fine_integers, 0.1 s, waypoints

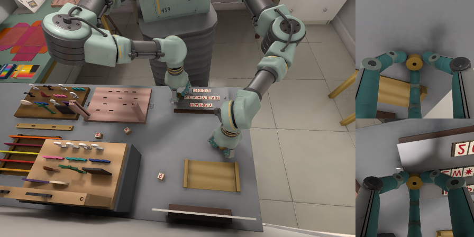R 342 -52 48, -1 0 -100, 80 60 -1, 22, tips 0 -19 146, 16 10 145, -16 9 145. L 598 74 17, 0 0 -100, -59 81 0, 32, tips 0 24 147, 21 -12 147, -21 -12 147. Base. Camera 794 -93 640, -49 3 -87, 17 98 -7
34187,-5236,4809,-14052,-28022,44,2165,0,-1876,14615,1639,961,14529,-1649,885,14542,59790,7381,1695,-9718,29831,55,3180,0,2356,14654,2081,-1210,14675,-2095,-1185,14686,0,0,0

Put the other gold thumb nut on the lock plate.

34167,-5203,4758,-14156,-28070,-42,765,0,-890,14118,646,318,14022,-629,87,13955,59808,7349,1620,-9711,29829,57,960,0,1866,14654,1534,-897,14575,-1533,-919,14585,-2,46,2
